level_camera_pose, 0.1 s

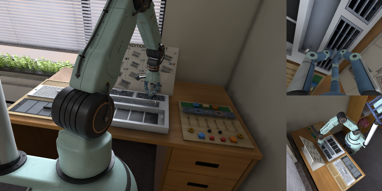R 82 510 803, 1 100 -5, 14 5 99, 3, tips 0 -12 145, 6 7 143, -5 7 144. Base. Camera 562, 4 54 84, 100 -7 0
R521627451501600495514505599003t500500500i500500500m500500500 B500500500

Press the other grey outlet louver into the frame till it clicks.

R521627451501600496514504599000t500510495i491493494m510492493
